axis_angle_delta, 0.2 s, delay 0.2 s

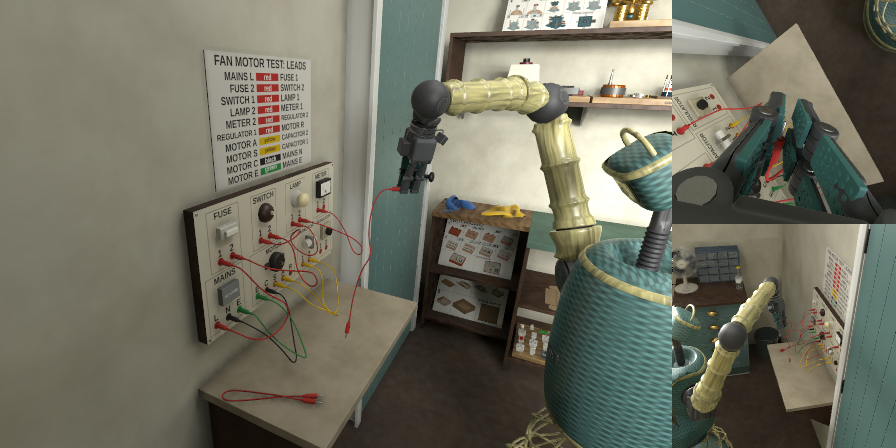R 594 -118 1239, 14 -27 -95, -35 88 -31, 10. Base. Camera 617 921 1500, 15 -93 -34, -99 -17 2

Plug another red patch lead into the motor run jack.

position: -2.8 -10.9 -0.2; rotation: -0.25 -0.14 0.96 17.3; gripper: 0.0
